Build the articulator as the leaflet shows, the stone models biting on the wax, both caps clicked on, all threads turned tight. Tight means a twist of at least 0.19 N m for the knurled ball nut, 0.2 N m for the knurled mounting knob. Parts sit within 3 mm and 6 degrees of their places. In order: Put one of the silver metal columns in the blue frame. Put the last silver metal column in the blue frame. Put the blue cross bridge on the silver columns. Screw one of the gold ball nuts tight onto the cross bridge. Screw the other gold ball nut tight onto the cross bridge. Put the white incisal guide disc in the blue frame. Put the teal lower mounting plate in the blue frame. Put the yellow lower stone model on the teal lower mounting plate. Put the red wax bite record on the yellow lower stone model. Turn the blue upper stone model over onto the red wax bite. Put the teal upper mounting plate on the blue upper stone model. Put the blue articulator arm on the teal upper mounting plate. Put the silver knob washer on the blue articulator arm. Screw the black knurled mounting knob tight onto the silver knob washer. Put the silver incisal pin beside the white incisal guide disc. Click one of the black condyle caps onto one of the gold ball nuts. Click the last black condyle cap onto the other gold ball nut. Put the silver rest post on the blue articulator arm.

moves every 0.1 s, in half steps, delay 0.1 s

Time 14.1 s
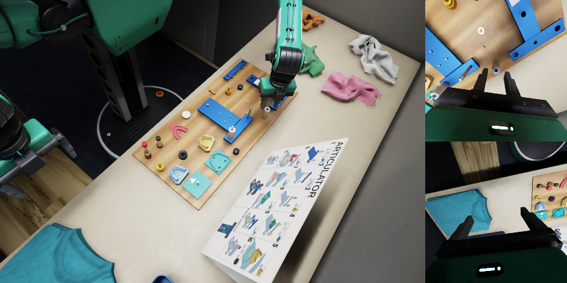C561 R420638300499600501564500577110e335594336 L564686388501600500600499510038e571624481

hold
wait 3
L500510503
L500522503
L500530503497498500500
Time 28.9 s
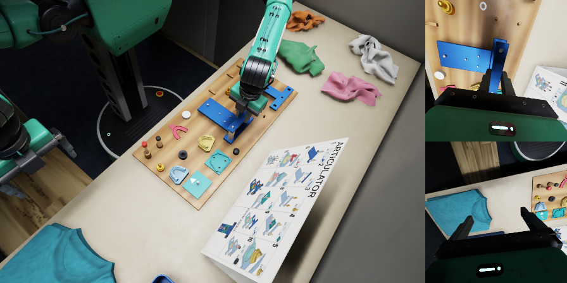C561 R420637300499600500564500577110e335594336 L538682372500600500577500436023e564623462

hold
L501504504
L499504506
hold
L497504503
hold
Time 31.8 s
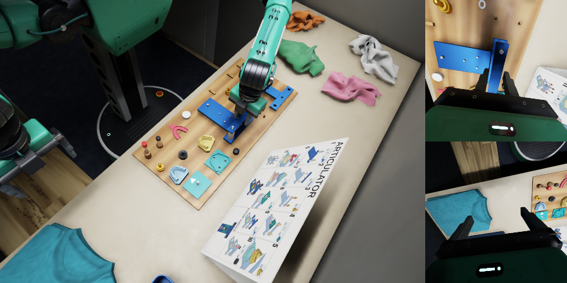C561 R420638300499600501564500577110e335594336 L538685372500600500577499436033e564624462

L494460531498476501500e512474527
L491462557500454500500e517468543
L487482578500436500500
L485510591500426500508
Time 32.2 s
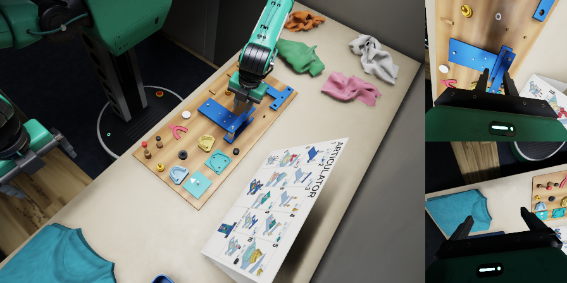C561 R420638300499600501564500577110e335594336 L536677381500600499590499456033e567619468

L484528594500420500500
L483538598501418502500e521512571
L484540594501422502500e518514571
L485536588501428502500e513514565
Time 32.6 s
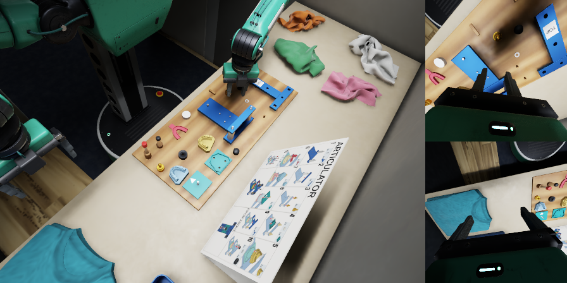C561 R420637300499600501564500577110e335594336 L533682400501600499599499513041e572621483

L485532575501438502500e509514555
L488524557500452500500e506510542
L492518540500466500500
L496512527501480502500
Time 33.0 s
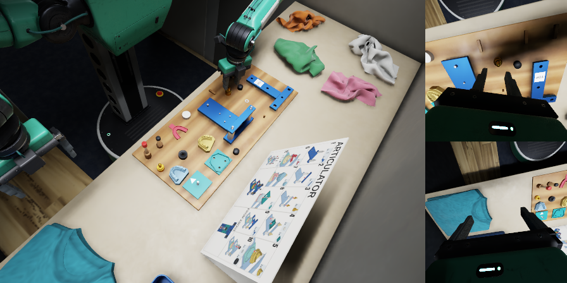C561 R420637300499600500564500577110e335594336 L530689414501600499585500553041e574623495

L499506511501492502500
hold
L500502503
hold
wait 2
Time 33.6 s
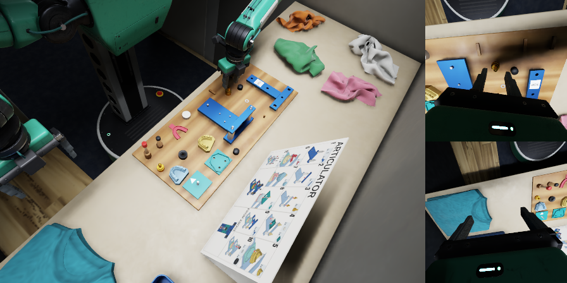C561 R420638300499600501564500577110e335594336 L530690417500600500582500558041e574624498

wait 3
L498516501
L498532501499498498500
L498544501
L498546501
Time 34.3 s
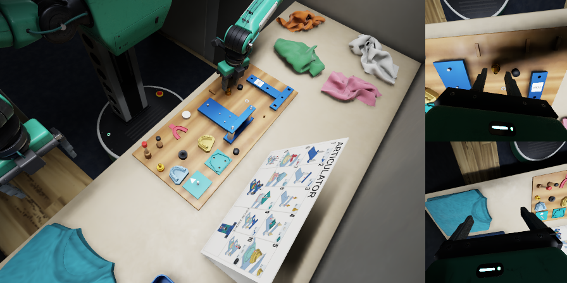C561 R420638300499600500564500577110e335594336 L530693416501600499581500558041e574626498

L498540501
L498528501
L500516503
hold
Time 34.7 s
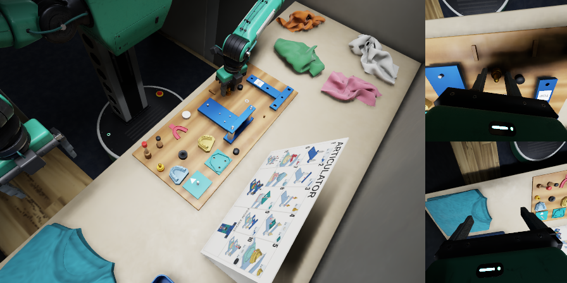C561 R420638300499600501564500577110e335594336 L530701416501600499581500558041e574631497

hold
L500500503500500500460
hold
hold
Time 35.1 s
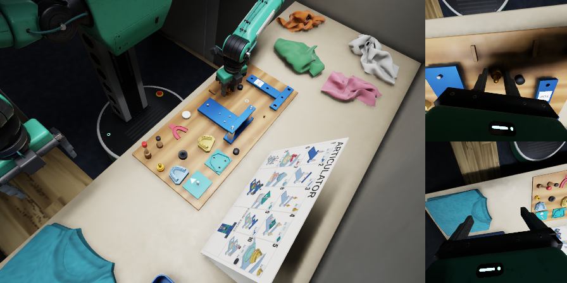C561 R420638300499600501564500577110e335594336 L530701416501600499581500558026e574631497

hold
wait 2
L502486499
L504468492500496500500e501476492
L516450469500486500500
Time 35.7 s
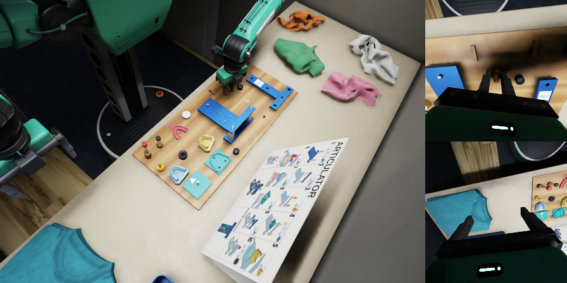C561 R420638300499600501564500577110e335594336 L530700416501600499581500558023e574630497

L529440444500476500500
L538434427500470500500
L541438421500466500500
L543438420499466498500e488464445
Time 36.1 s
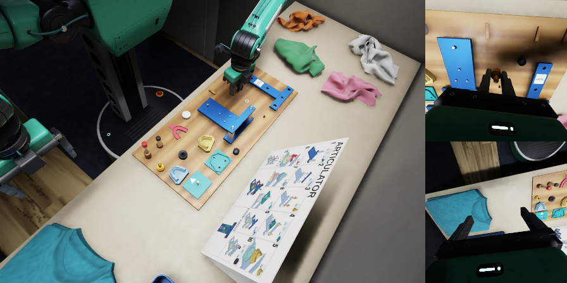C561 R420637300499600500564500577110e335594336 L535688405501600500571500570023e573624490

L542444426497468500500
L536460436497474500500
L526480450499478498500
L514498467499486498500
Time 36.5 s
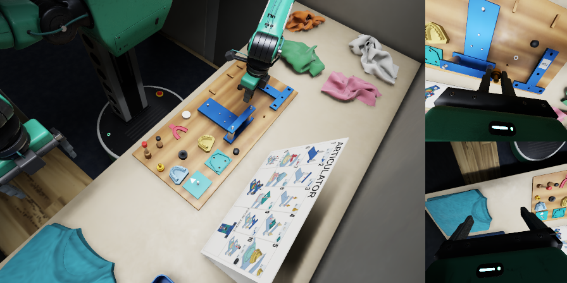C561 R420638300499600500564500577110e335594336 L544676389500600499553500585023e571618479

L507510484
L502512496
L501506502500500500500
hold
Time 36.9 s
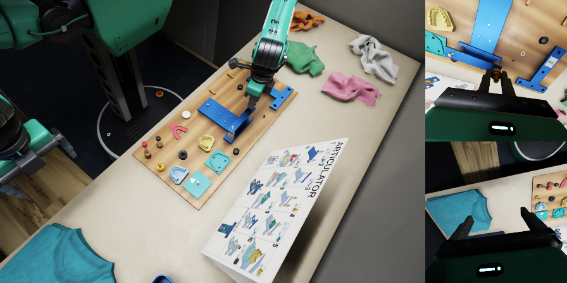C561 R420638300499600500564500577110e335594336 L546677384501600499547501588023e569619474

hold
hold
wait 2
L498506501
L499510498
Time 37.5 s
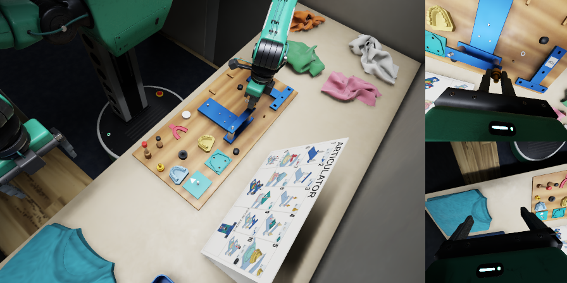C561 R420638300499600501564500577110e335594336 L546677383501600499547500588023e569619474

L500514500
L500514503
L500512503500500500500
L498508501
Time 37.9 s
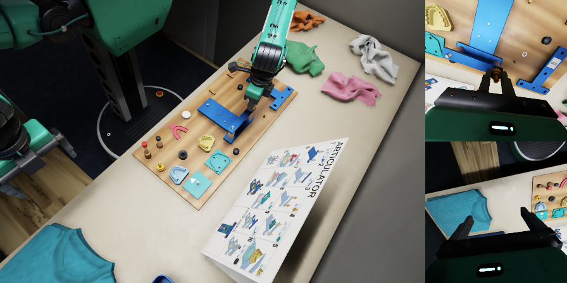C561 R420638300499600501564500577110e335594336 L546680383501600499547500588023e569620474

L498506501
hold
hold
L498506501500516500500
L498506501500536500500e498494494
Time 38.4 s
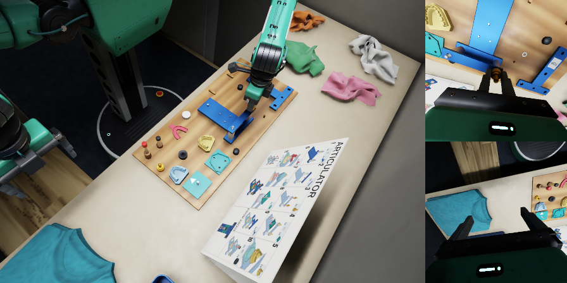C561 R420638300499600500564500577110e335594336 L546680383501600500547500588023e569621474

L498506501501568502500
L498506501501594502500
L498506501500608500500
L498504501500610500500e499504496
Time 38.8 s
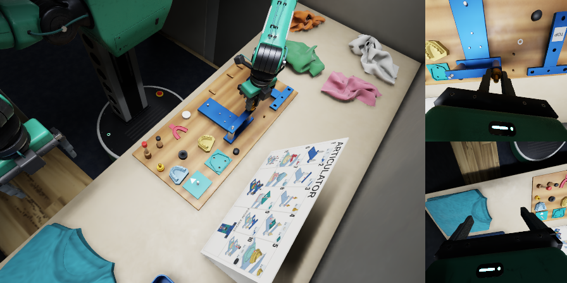C561 R420637300499600500564500577110e335594336 L546680383501600500587499550023e569621474

L498504501500612500500
L498504501500612500500e499502496
L498504501501612502500
Re503496500 L498504501501612502500e499500496
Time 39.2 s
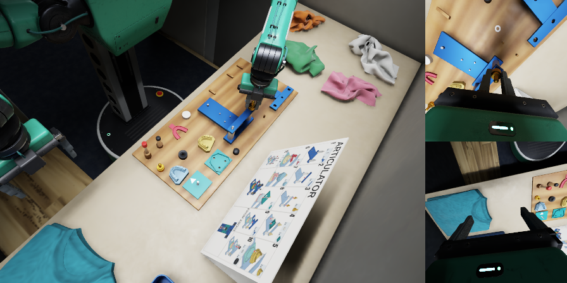C561 R420637300499600500564500577110e335594336 L547680383501600500596499470022e569622474

L497504500500612500500
L497504500500610500500
L496504501501612502500e500500500
L497504503501614502500
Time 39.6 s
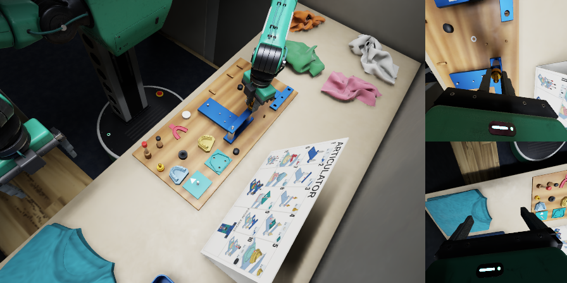C561 R420637300499600500564500577110e335594336 L547680383501600500544499410022e569622473

L497504503501614502500
L497504503501612502500e499502498
L497504503501610502500
L497504503501612502500
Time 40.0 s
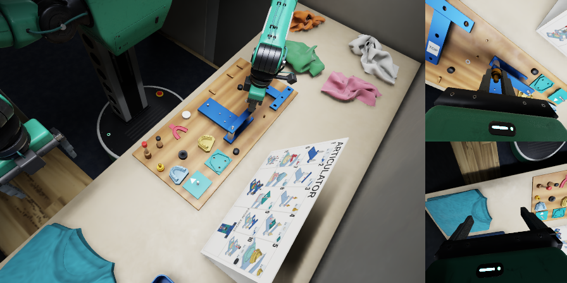C561 R420638300499600501564500577110e335594335 L547680383501600499463500407022e569622474

L497504503501610502500e499502496
L497504503501612502500
L497504503503612500500
L497504503503606500500e497500497
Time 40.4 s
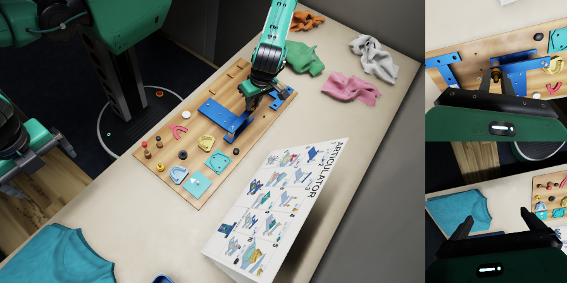C561 R420637300499600500564500577110e335594335 L547680383501600499407500463022e569623474

L497504503501566502500
L498504504501522502500
L498504504500504500500
hold
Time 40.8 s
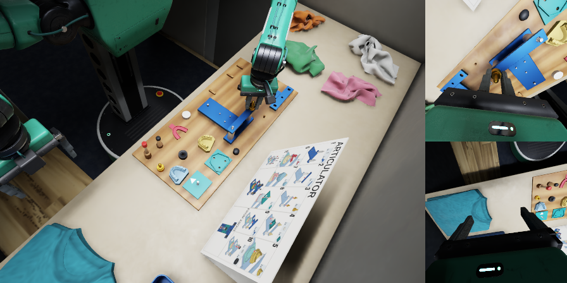C561 R420637300499600501564500577110e335594336 L546680383501600499400501502022e569623474

hold
L498504504500500500510
L498504504501500502509
hold
hold
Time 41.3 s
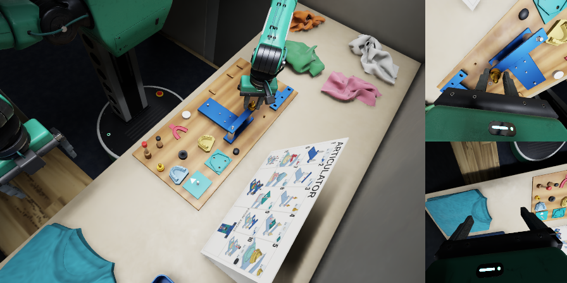C561 R420638300499600501564500577110e335595336 L546681383500600500400500502032e569623474

L498500501499492498500
L500500503499456498500
L500500503500418500500
L500500503500398500500e499496496
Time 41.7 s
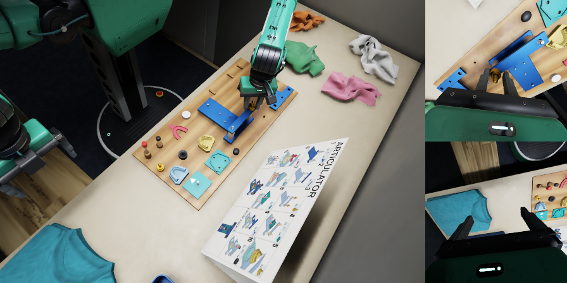C561 R420637300499600501564500577110e335594336 L546680383501600500401501489031e569623474

L500502503499394498500
Re504492499 L500502503499394498500e499494498
L500504503500396500500
L501500502500396500500
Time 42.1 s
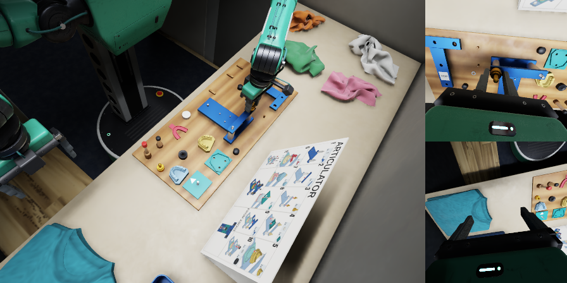C561 R420638300499600500564500577110e335594336 L546681383501600500437500423031e569623474

L500500503500396500500e498492494
L500500503500396500500
L500500503499392498500
L500502503499394498500
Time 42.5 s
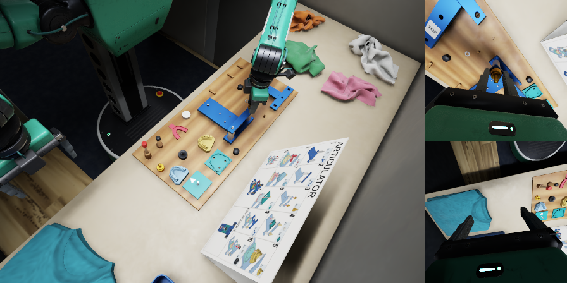C561 R420638300499600501564500577110e335594336 L546681383500600500499500400031e569622473

L500502503500394500500e498494494
L500500503500396500500
L500500503500394500500
L500500503499394498500
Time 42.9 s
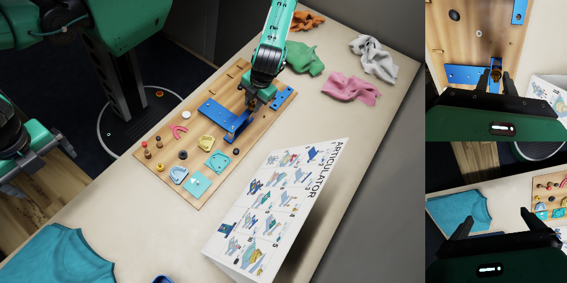C561 R420638300499600501564500577110e335594336 L546681383501600500577500436031e569621473

L500502503499396498500e500496500
L500502503500394500500
L500502503500394500500
L498502501500394500500e499494498
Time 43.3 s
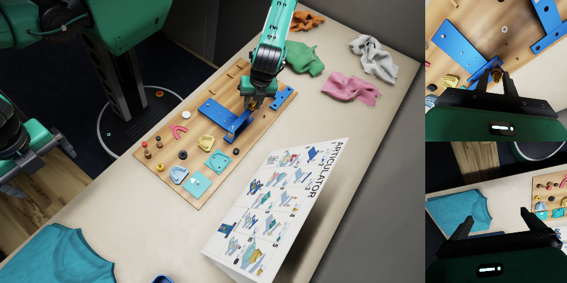C561 R420637300499600501564500577110e335594336 L546680383501600500600499499031e569621473

L500500503499394498500
L500500503499394498500
L500500503497394500500
L500500503498394501500e500494500
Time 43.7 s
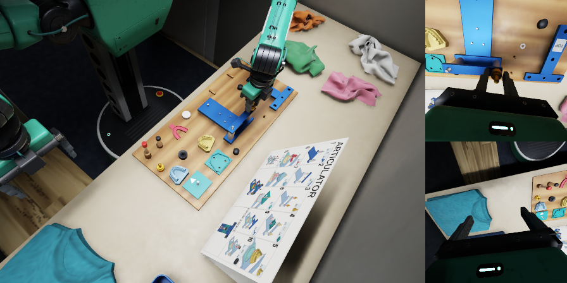C561 R420638300499600501564500577110e335594336 L546680383501600500564499577031e569621473

L500500503500396500500
L498502501499396498500
L498504501499394498500e500500500
L500500503500394500500
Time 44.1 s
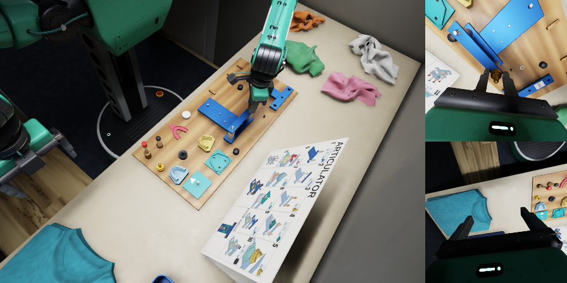C561 R420638300499600501564500577110e335594336 L546681383501600500491500600031e569620473

L500500503500402500500e499492498
L500502503500438500500
L500500503499478498500
hold
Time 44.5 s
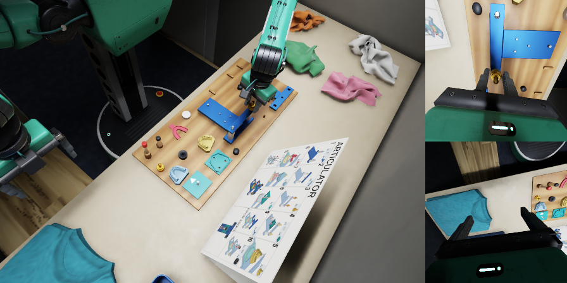C561 R420638300499600501564500577110e335594336 L546681383500600501432500573031e569619473

L500502503500500500469
L500502503
hold
hold
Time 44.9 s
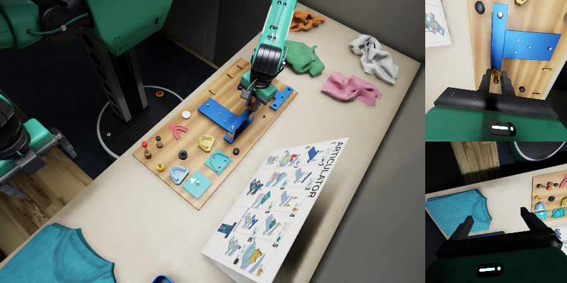C561 R420638300499600501564500577110e335594336 L546680383501600500431500572022e569619473

L500502503498502501500
L500502503498516501500
L500504503500536500500
L500504503500566500500
L500504503500594500500e500502500
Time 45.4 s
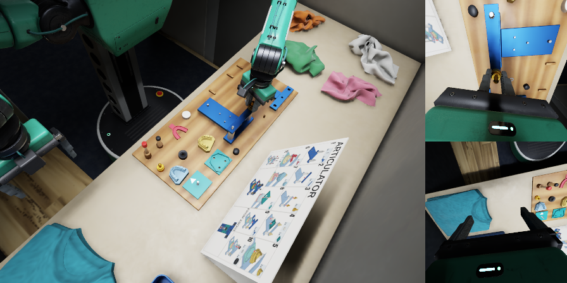C561 R420637300499600501564500577110e335594336 L546680383501600500445501584022e569620473

L500504503501608502500
L500504503501612502500
L500504503501612502500e500502500
L500504503501612502500
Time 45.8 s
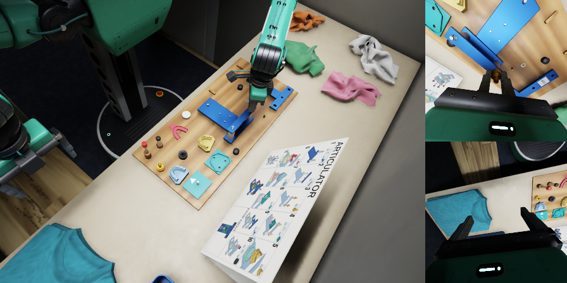C561 R420637300499600500564500577110e335594336 L546680383501600500521500598022e569621474

L498504501501612502500
L500502500501610502500e498500494
L500502500501610502500
L498502501500612500500
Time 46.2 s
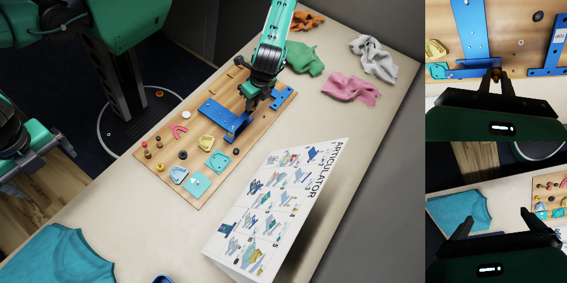C561 R420638300499600500564500577110e335594336 L546681383500600500586500550022e569621474

L498502501500610500500e499504496
L498502501500610500500
L498502501500612500500e498498494
L498502501500612500500
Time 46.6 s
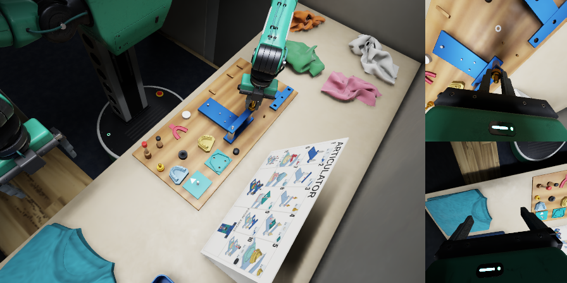C561 R420637300499600500564500577110e335594336 L547681383501600500596499471022e569622474

L496502501500612500500
L496502501501610502500e499502496
L496502501501612502500
L496502501500612500500e498496494
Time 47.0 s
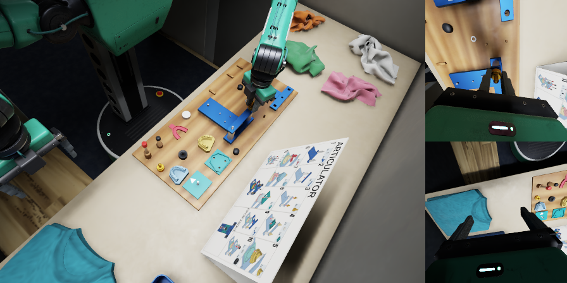C561 R420637300499600500564500577110e335594336 L547681383501600500544499410022e569622474

L497502503501610502500
L497502503501610502500
L495502504501612502500e499502496
L495502504501612502500
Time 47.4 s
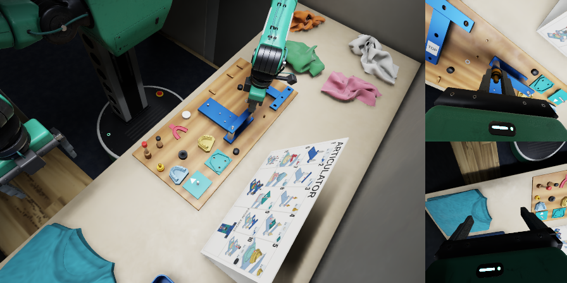C561 R420637300499600501564500577110e335594336 L547681383501600499464500407022e569623474

L495502504501612502500
L497502503501612502500e497500497
L497502503503612500500
L497502503503604500500
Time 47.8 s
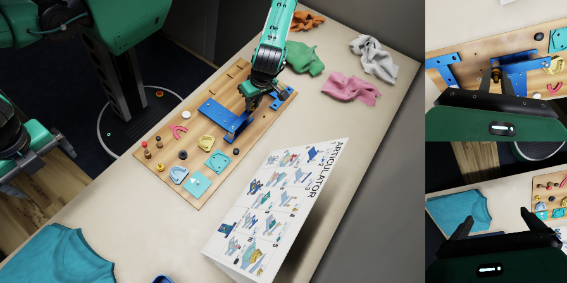C561 R420638300499600500564500577110e335594336 L547681383501600499411500454022e569623474

L498502504501566502500
L498502504500524500500
hold
hold
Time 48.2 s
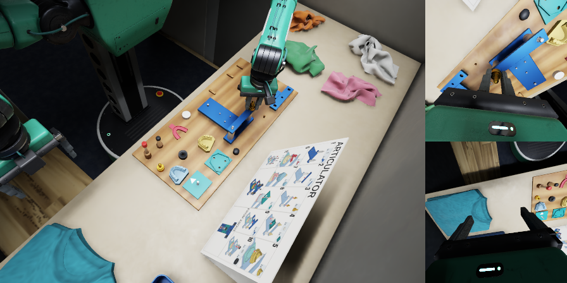C561 R420638300499600501564500577110e335594336 L546681383501600500400501502022e569623474

L498502504500498500510
L498502504500498500509
L498500504500500500500
hold
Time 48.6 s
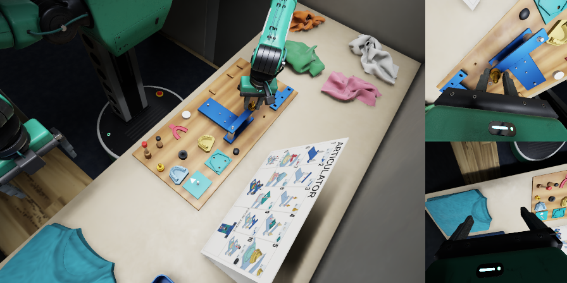C561 R420638300499600501564500577110e335594336 L546681383501600500400501502031e569624474

L498500501500476500500e498490494
L501502502500434500500
L501500502500404500500
L500500503499396498500
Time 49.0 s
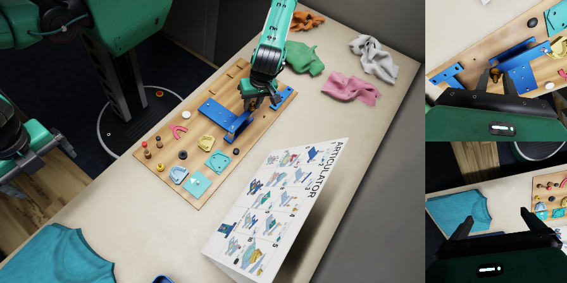C561 R420638300499600501564500577110e335594336 L546681383501600500404501471031e569622473

L500500503499396498500e500496500
L500502503499394498500
L500502503500396500500e500496500
L500502503500396500500
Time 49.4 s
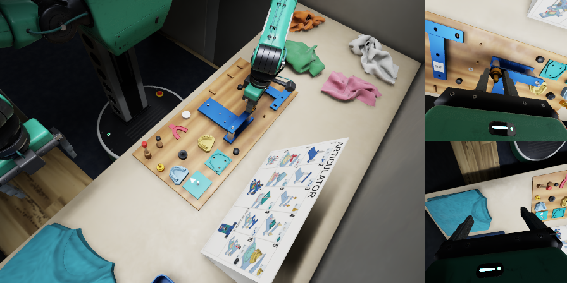C561 R420637300499600500564500577110e335594336 L546681383501600500453500412031e569623474

L500500503500394500500e499494498
L500502503500394500500
L500500503499396498500
L500500503499394498500e500498500
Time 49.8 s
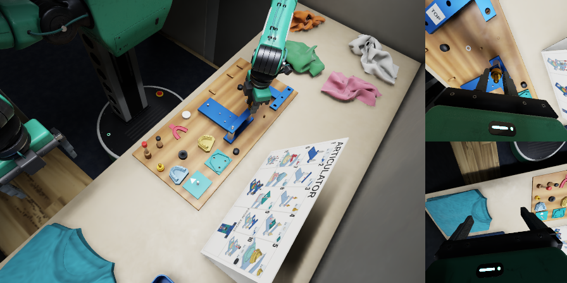C561 R420638300499600501564500577110e335594336 L546681383500600500528500404031e569622473

L500502503500394500500
L500500503500394500500e498492494
L500502503500394500500
L500500503499394498500
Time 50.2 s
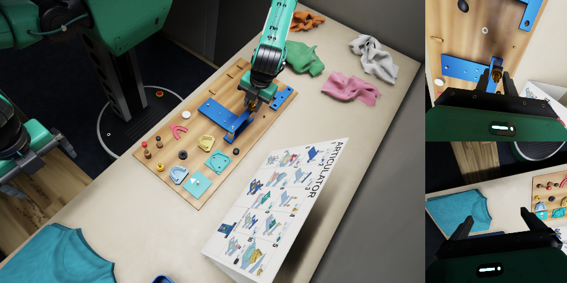C561 R420638300499600501564500577110e335594336 L546681383501600500588499453031e569622473

L500500503499396498500
L500502503500394500500e499498496
L498502501500394500500
L498502501499394498500e499492498
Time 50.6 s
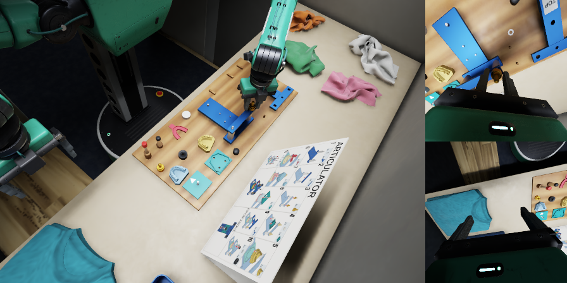C561 R420637300499600500564500577110e335594336 L546681383501600500596499529031e569622473

L500502503499396498500
L500498503498396501500
L500498503498396501500e500494500
L500502503500396500500
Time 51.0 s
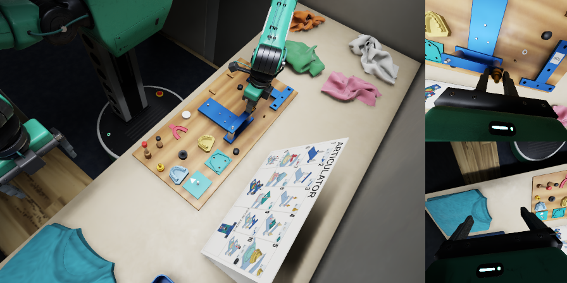C561 R420637300499600500564500577110e335594336 L546681383500600500547500588031e569621473

L500502503499394498500
L500502503499394498500e500500500
L500500503499394498500
L500500503500396500500e498494494
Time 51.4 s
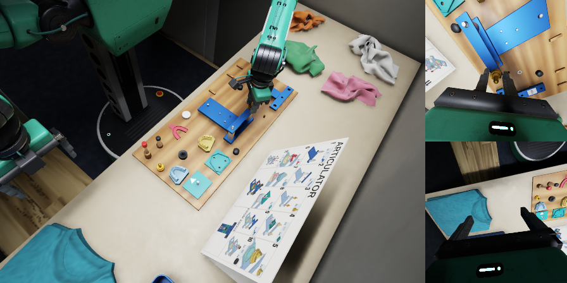C561 R420637300499600501564500577110e335594336 L546681383501600500471500596031e569620473

L500502503500420500500
L500500503499460498500
hold
L500502503498498501500
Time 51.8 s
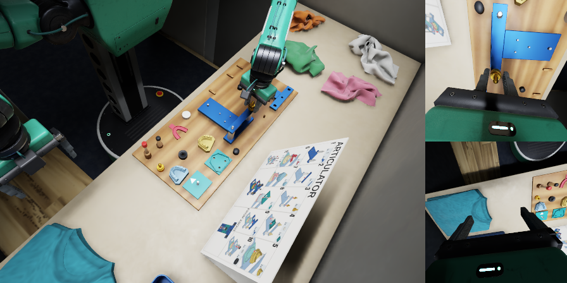C561 R420638300499600501564500577110e335594336 L546681383501600500431500572031e569620473

L500502503498500501469
hold
hold
hold
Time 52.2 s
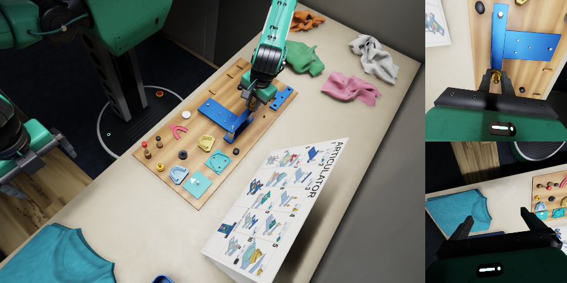C561 R420638300499600501564500577110e335594336 L546681383500600500431501572022e569620474

L498500501500508500500
L500502503500524500500
L500502503500550500500
L500502503500582500500e499500496
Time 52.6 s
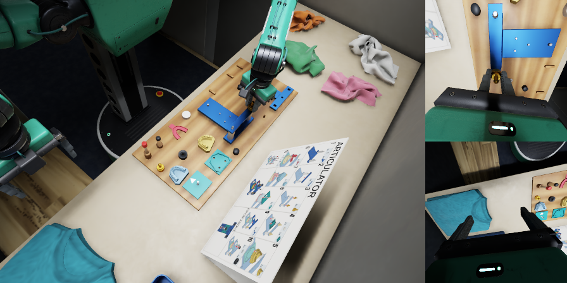C561 R420637300499600500564500577110e335594336 L546681383501600500440501580022e569620474

L500502503500604500500
L500502503500610500500
L498502501500612500500e498498494
L498502501500610500500
